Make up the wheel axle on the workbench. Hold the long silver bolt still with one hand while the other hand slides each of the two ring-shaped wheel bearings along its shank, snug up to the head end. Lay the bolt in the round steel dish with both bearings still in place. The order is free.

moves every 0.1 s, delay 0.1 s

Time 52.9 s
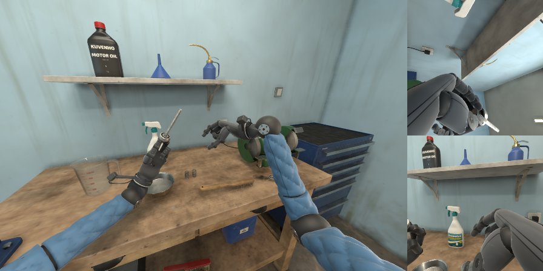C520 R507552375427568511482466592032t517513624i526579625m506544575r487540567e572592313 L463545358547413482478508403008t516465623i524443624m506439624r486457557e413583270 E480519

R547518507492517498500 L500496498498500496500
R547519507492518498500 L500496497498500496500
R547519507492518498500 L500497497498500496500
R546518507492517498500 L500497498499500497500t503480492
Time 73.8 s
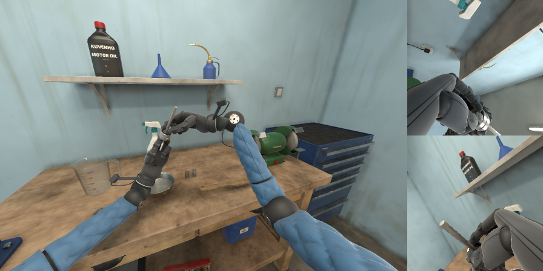C520 R470534356418532452444477580000t517534624i524554626m506544575r487541567e554584318 L463544358540409486479506402003t517462622i524447623m506438624r486457557e414586269 E480519

Rt501506498i500495497m500500498r500500498
Rt501509498i500495497m500500497r500500497
Rt501506498i500498498
Rt501506499i500496499m500500497r500500497 Li500502499m500518491
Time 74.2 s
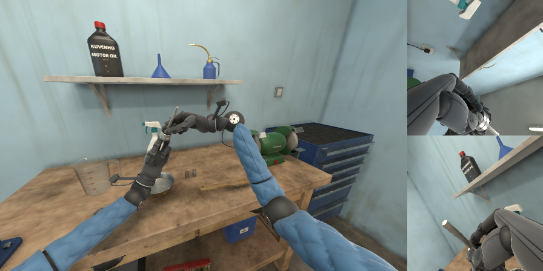C520 R470534356418532452444477580000t517535623i524552624m506544573r487541565e554584318 L463544358540409486479506402003t516462622i524447623m506438624r486457557e414586269 E480519

Rm500500497r500500497
Rm500500497
Ri500494498m500500497r500500497
Rt501506498m500500497
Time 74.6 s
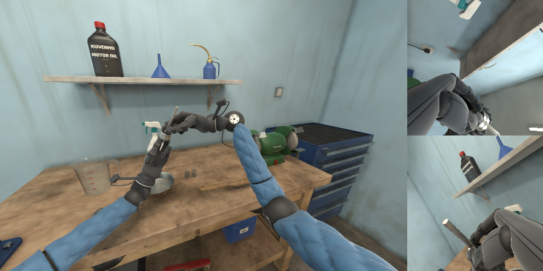C520 R470534356418532452444477580000t517536623i524552625m506544569r487541561e554584318 L463544358540409486479506402004t516462622i524447623m506438624r486457557e414586269 E480519

Rt501503499i500497499m500500499r500500499 Lt501480492m500519490
Rt500501500i500501500m500500502r500500502
Rt500499500i500502500r500500502
Rt500498500i500502500 Lm500518492
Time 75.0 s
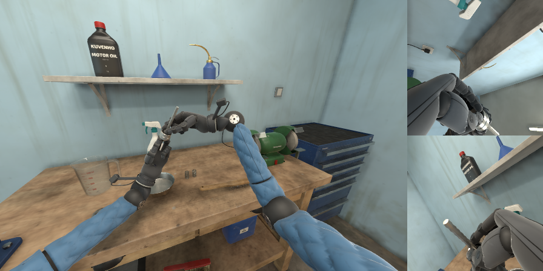C520 R470534356418532452444477580000t517535624i524553625m506544569r487541561e554584318 L463544358540409486479506402003t517463622i524447623m506438624r486457557e414586269 E480519

Rt500498500i500502500
Rt500497500i500503500
Rt501494500i501508500m500500502r500500502 Lm500519490
Ri501508500m500500503r500500503
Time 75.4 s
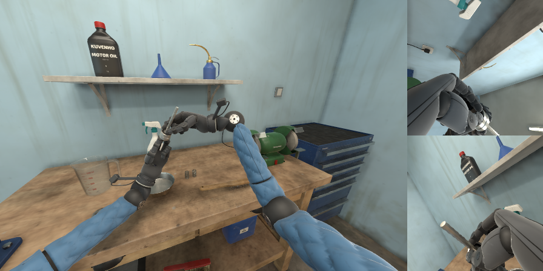C520 R470534356418532452444477580002t516532624i524556625m506544570r487541562e554584318 L463544358540409486479506402004t516462622i524447623m506438624r486457557e414586269 E480519

Rt500497500m500500504r500500504
Rt499500500
R501499499t500502500
R502499500m500500501r500500501
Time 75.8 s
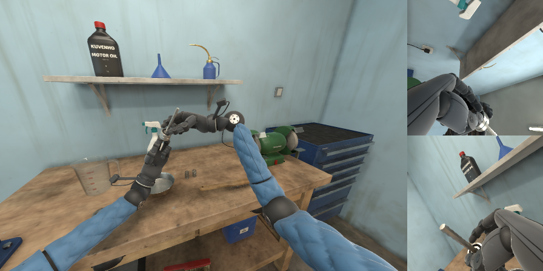C520 R470534356418532452444477580009t517528624i525563625m506544574r487541566e554584318 L463544358540409486479506402004t516463622i524447623m506438624r486457557e414586269 E480519

R502499501t500501500
hold
Lt502480492i500501500m500518491
hold
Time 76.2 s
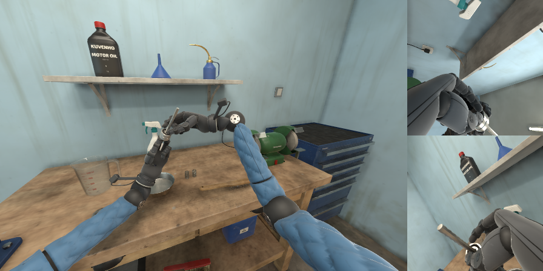C520 R471534357418532452444477580008t517529624i525563625m506544575r487541566e554583318 L463544358540409486479506402004t516463622i524447623m506438624r486457557e414586269 E480519

hold
hold
Rt500503500i500498500
R501499499t500505500i500496500 Lt501481493m500517492
Rt500505500
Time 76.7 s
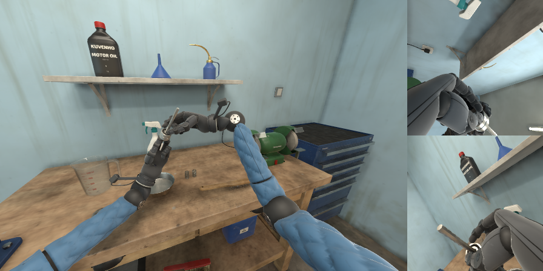C520 R471534357418532452444477580007t517530624i525563625m506544575r487541566e554583318 L463544358540409486479506402004t517462622i524447623m506438624r486457557e414586269 E480519

Rt500500499i500496500
Rt500499500i499496500
Ri500496500 Lt501483493m500516493
Ri499496500
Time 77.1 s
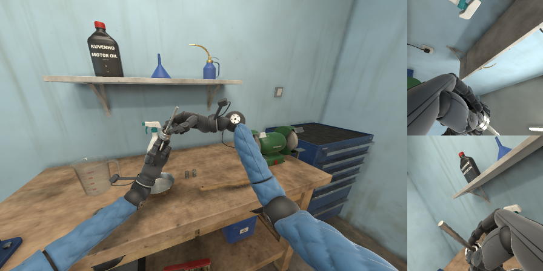C520 R471534357418532452444477580003t517532623i524558625m506544575r487541566e554583318 L463544358540409486479506402004t517463623i524447623m506438624r486457557e414586269 E480519

Ri499496500
Ri499495500
Rt501504499i500498499
Rt501508498i500496498m500500499r500500499 Lt501484494i501500500m500517492
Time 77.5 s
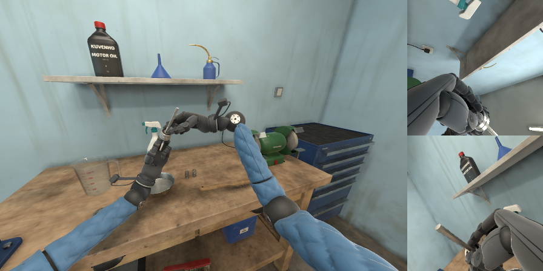C520 R471534357418532452444477580002t516531624i524554625m506544575r487541566e554583318 L463544358540409486479506402004t517462623i524447623m506438624r486457557e414586269 E480519

Rt501512497i499493496m500500497r500500497
Rt501512497i499491496
Ri499490496m500500497r500500497
Rm500500497r500500497
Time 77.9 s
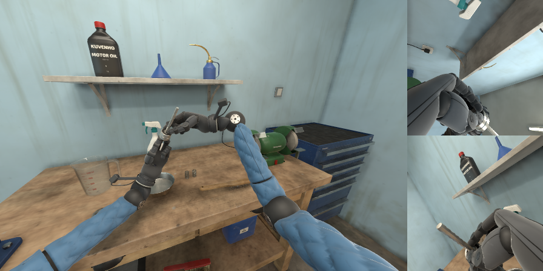C520 R471534357418532452444477580000t516533623i524554624m506544572r487541564e554583318 L463544358540409486479506402004t517462623i524446623m506438624r486457557e414586269 E480519

Rt502510497m500500497
Rm500500497r500500497
Ri499491496m500500497r500500497
Rt502507498i500493497m500500497
